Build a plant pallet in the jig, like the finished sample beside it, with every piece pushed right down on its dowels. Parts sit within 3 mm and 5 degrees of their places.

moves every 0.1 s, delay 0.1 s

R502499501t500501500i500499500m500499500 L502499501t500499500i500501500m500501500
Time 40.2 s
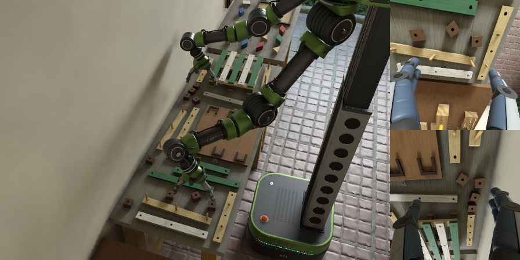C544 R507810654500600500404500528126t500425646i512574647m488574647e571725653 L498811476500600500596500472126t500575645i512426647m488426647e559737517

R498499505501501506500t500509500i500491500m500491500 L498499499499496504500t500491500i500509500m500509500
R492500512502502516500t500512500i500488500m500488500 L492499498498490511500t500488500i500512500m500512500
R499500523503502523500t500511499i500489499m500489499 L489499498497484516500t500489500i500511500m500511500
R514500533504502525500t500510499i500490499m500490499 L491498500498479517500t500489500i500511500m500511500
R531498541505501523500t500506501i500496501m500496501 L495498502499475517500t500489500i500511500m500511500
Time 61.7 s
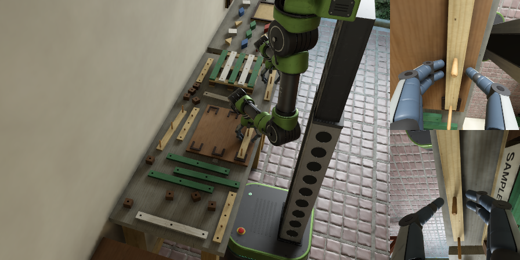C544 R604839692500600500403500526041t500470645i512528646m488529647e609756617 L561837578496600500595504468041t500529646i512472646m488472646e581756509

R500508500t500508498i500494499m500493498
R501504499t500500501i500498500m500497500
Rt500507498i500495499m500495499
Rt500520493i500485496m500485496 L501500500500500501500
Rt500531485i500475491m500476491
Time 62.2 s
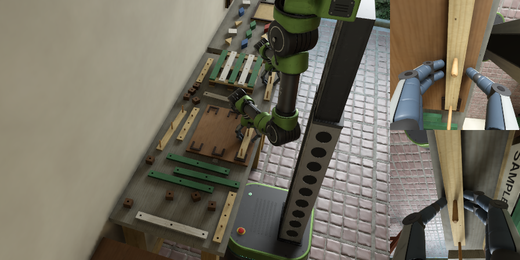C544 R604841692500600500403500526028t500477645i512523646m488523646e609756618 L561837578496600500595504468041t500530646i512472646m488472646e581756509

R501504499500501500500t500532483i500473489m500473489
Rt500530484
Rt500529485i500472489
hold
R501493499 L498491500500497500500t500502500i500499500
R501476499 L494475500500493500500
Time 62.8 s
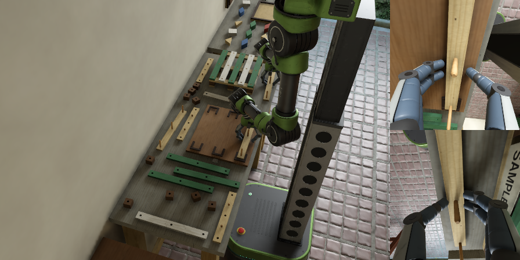C544 R604841692499600501404499526025t500480644i512522646m488522646e609756618 L561837578495600500595505468041t500530646i512472646m488472646e581756509

R499456502500494499500 L478464497501485500500t500501500
R496440507500484500500 L457464488501475501500t500499500
R484442509500473500500 L439473477502468501500
R468454510500465500500 L430484466502465501500
R451472508500460500500 L429492457502464501500
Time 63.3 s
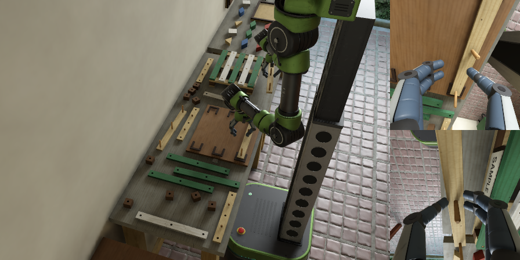C544 R603825694500600500401500513025t500480644i512522646m488522646e610756614 L550826576495600500599505491042t500531646i512471646m488472646e584756508

R440486504500458500500 L431497449501464501500
R435495499500457501500 L437499442500464502500
R432499493500457501500 L443500436500464502500
R431500487499457501500 L452500430500464502500
R431500481499457501500 L460500424500464502500
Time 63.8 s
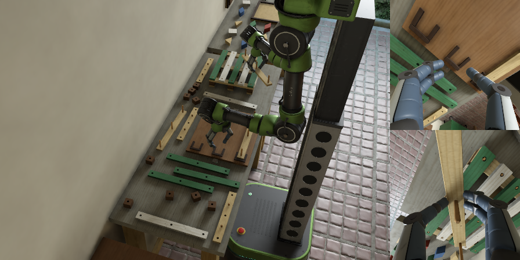C544 R580818695500600500410500457025t500480644i512522646m488522646e613756617 L523824556495600500592505540042t500530646i512471646m488472646e588756515

R432500474499457501500 L468500420500465502500
R432500468499457502500 L476500417500465502500
R433500462499458502500 L485501416500466502500
R435500456499458501500 L494501414499466502500
R438500450499458501500 L503501414499466502500
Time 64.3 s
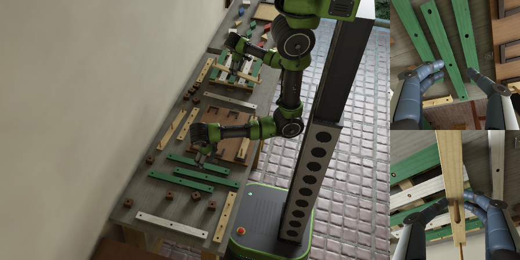C544 R552818685500600499450499414025t500480644i512522646m488522646e614756621 L510824525494600499562505579042t500530646i512471646m488472646e588756522

R442500445499457501500 L511500415498466502500
R446500439499457501500 L518500420499468502500
R451500435499458501500 L523500429498471501500
R456500431498459501500 L521500446499477501500
R461500428498460501500 L515500468
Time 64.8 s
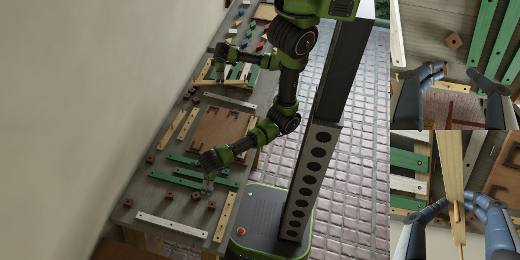C544 R528818663501600499507499400025t500480644i512522646m488522646e612757625 L514824492492600496521506598042t500530646i512471646m488472646e584756527

R467500425498460501500 L507500485
R473500422498461500500
R479501420498461500500 L501500499
R484501419498462500500
R490508420498461500500
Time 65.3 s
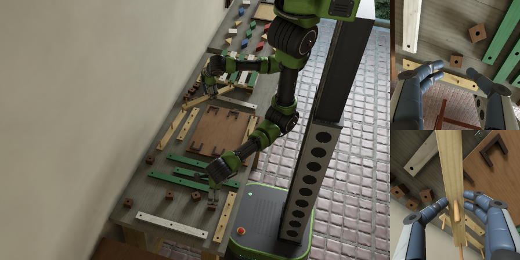C544 R515818633503600499559497419025t500480644i512522646m488522646e609757627 L517824484493600494509507599042t500530646i512471646m488472646e583756527

R495519424499461500500
R498533436499464500500
R499542455498470500500
R499540474498479500500
R500529488498488500500
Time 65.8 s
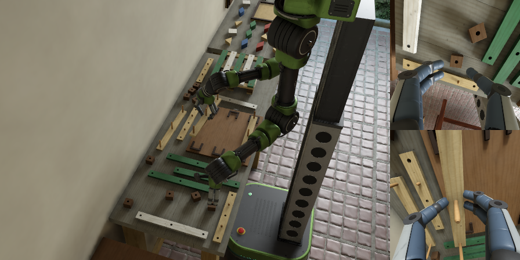C544 R511827604504600500591497459025t500480644i512522646m488522646e606757626 L517825484493600494509507599042t500530646i512471646m488472646e583756527

R500516496
R501506499t500529486i500472488m500473489
hold
hold
hold
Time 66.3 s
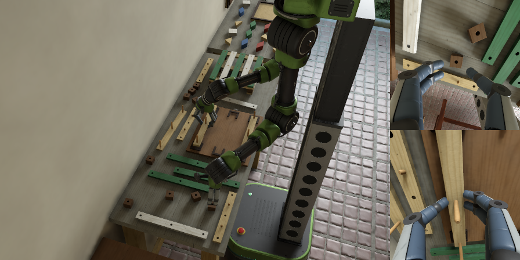C544 R511834601504600499595496469025t500480644i512522646m488522646e604757626 L517825484493600494509507599042t500530646i512471646m488472646e583756527

hold
R501500501
R501501502502501501500
R501503502
R502505502
R501506501501500500500
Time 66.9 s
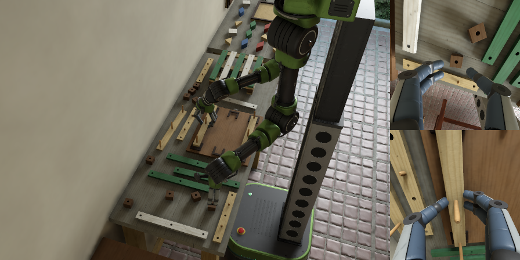C544 R511835602503600500595497468025t500480644i512522646m488522646e604757626 L517825484493600494509507599042t500530646i512471646m488472646e583756527

R501506499
R500504497
R500503497
R501503498498500501500
R502503500
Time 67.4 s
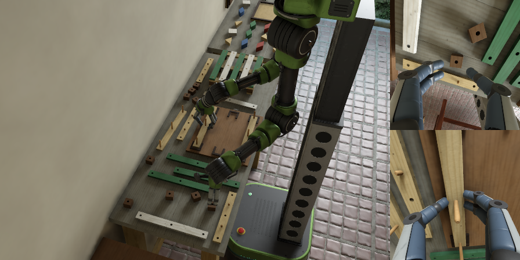C544 R511837601503600501595497468025t500480644i512522646m488522646e603757625 L517825484493600494509507599042t500530646i512471646m488472646e583756527

R502504502
hold
hold
hold
hold
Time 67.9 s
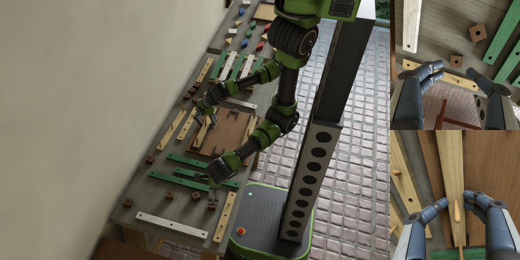C544 R511838601502600499595498468025t500480644i512522646m488522646e604757626 L517825483493600494509507599042t500530646i512471646m488472646e583756527

R502501501t500519493i500481494m500481494
R502500501t500505499i500495499m500495499
Rt500499500i500501500m500501500
R502500501t500498500i500502500m500502500
Rt500497500i500503500m500503500
R502496501t500500499i500499500m500499500
R502481501t500499500i500501500m500501500
R501464500500501500500m500500499
R492449499500502501500t500499500i500501500
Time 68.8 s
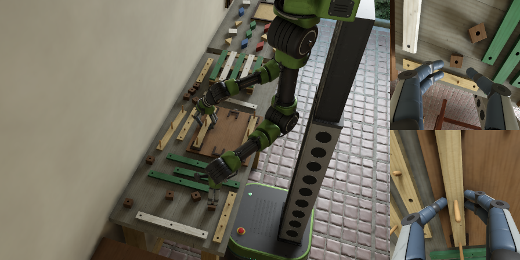C544 R511837601503600499595497468031t500477644i512525646m488525646e604757626 L517825484493600494509507599042t500530646i512471646m488472646e583756527

R480445500500503501500t500497501m500501500
R459458505500503501500t500497501i500501500
R440476511501503501500t500497501
R428494516t500498501
R425503518501502501500
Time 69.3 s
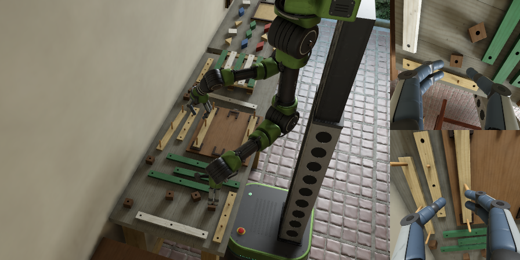C544 R501819602501600499594499465035t500474645i512526646m488526646e598756624 L517824484493600494509507599042t500530646i512471646m488472646e583756527

R433512517t500499500
R447517515500502502500
R468517510
R485511505
R496505501500500501500
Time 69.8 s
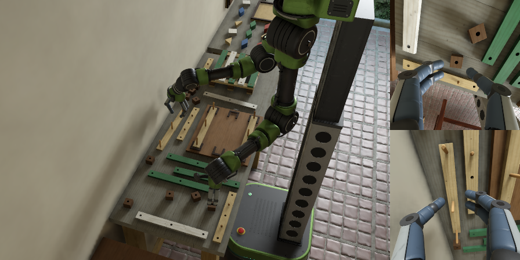C544 R475824608501600500593499462037t500472645i512527646m488526646e574751620 L517825484493600494509507599042t500530646i512471646m488472646e583756527

hold
R501500500
hold
hold
R502512501
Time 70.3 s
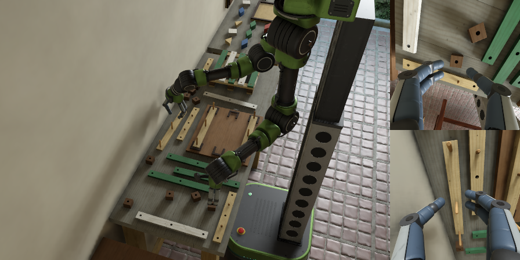C544 R474825608500600500593500462037t500472645i512527646m488526646e573750619 L517825484493600494509507599042t500530646i512471646m488472646e583756527

R502524501
R502535501500499500500
R501538501
R501534500
R501526500t500503500i500496500m500497500
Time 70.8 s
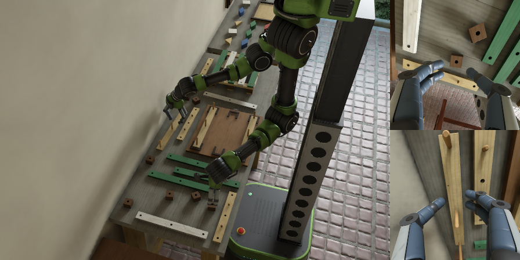C544 R474836609500600500593500463037t500472645i512527646m488526646e570749619 L517825484493600494509507599042t500530646i512471646m488472646e583756527

R501516500t500507500i500493500m500494500
R501508500t500508498i500494499m500494499
Rt500519493i500484496m500485496
Rt500529486i500476491m500477491
Rt500530485i500475490m500475490
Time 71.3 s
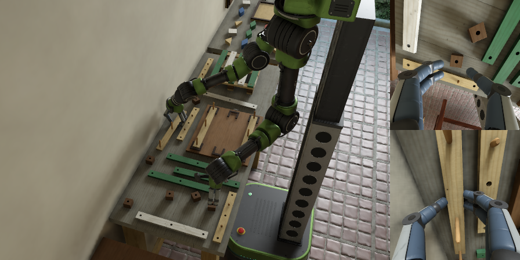C544 R474841608500600500593500463027t500478644i512522646m488522646e566747618 L518825483493600494509507599042t500530646i512471646m488472646e583756527

Ri500474490m500475490
hold
hold
R504485501
R510466500
R525449497500499500500
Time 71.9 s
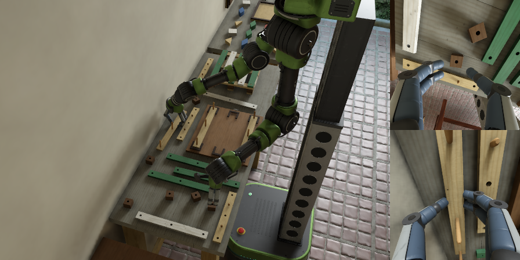C544 R474841608501600500593499463025t500479643i512522646m488522646e566747618 L517825483493600494509507599042t500530646i512471646m488472646e583756527

R544443493
R563452490
R575463489499498499500
R581476489
R584486489
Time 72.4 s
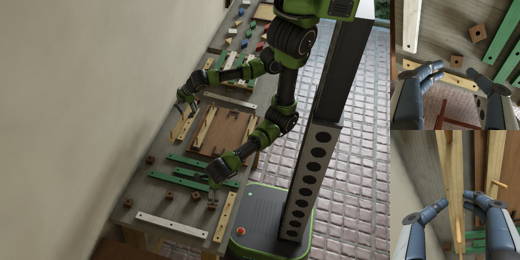C544 R490822606500600500593500464025t500479643i512522646m488522646e590755622 L517825483493600494509507599042t500530646i512471646m488472646e583756527

R585493491499498498500
R586500493
R583510497499498498500
R578523500499498498500
R559536502
